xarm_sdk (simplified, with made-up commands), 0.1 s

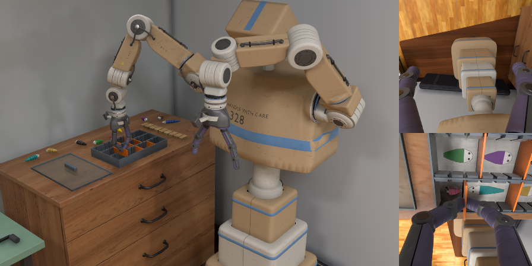R 195 -566 64, -5 -1 -100, -100 -1 5, 0, tips 0 -7 145, 0 6 146. L 401 81 294, 0 0 -100, 0 -100 0, 126, tips 0 75 146, 0 -74 147. Base. Camera 1336 832 856, -70 -60 -38, -65 76 0
right.set_servo_cartesian([194.8, -565.5, 63.7, 177.0, -0.4, -89.2])
right.set_gripper_position(0)
right.move_thumb(0.0, -7.3, 145.1)
right.move_index(0.0, 6.3, 145.9)
left.set_servo_cartesian([401.3, 81.1, 294.2, -179.9, 0.1, 0.0])
left.set_gripper_position(850)
left.move_thumb(0.0, 74.6, 146.0)
left.move_index(0.0, -74.0, 146.6)
base.move(0.0, 0.0, 0.0)

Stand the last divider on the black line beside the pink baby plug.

right.set_servo_cartesian([194.6, -565.4, 61.5, 177.0, -0.3, -89.2])
right.move_thumb(0.0, 6.4, 138.1)
right.move_index(0.0, -15.4, 134.1)
left.set_servo_cartesian([401.3, 81.2, 294.2, -179.9, 0.1, 0.0])
